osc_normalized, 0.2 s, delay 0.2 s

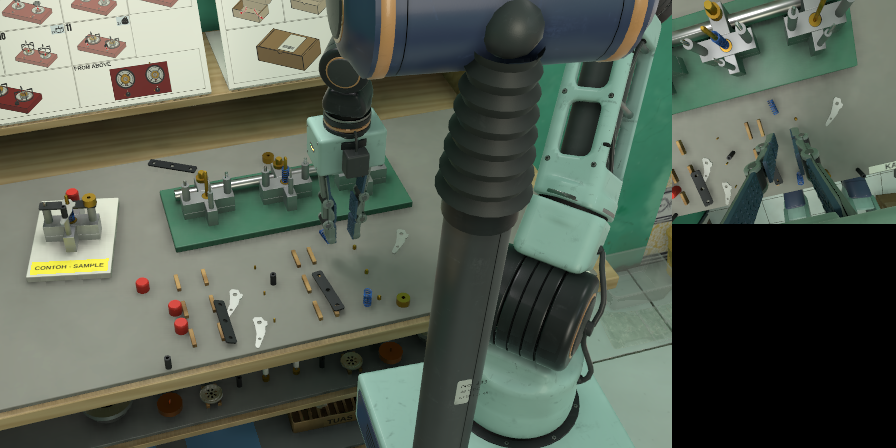R 412 101 73, 0 0 -100, 8 -100 0, 24. Camera -565 379 979, 72 -20 -66, -24 -97 2

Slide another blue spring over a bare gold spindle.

[0.111, 0.028, -0.085, 0.002, 0.002, 0.068, 0.66]
